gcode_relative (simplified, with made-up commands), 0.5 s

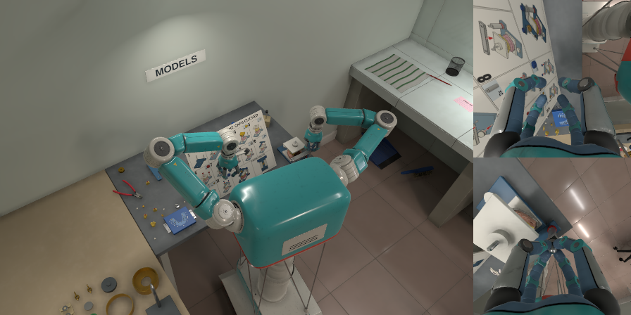R 321 -318 93, -1 -1 -100, -97 -23 1, 9, tips 0 -10 122, 12 0 122, 0 12 122, -11 0 122. L 301 130 150, 0 0 -100, -71 -71 0, 30, tips 0 22 123, 21 0 123, 0 -21 123, -21 0 123. Base. Camera -634 542 1474, 58 -28 -77, -42 -91 2

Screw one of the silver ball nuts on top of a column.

T1 G91 G1 X-0.1 Y0.3 Z-1.0 A-0.1 B-0.6 C-47.6 S0.0
T1 M100 (thumb) 0.0 7.4 -8.2
T1 M100 (index) -8.3 0.0 -14.4
T1 M100 (middle) 0.0 -8.5 -13.9
T1 M100 (ring) 8.0 0.0 -13.4
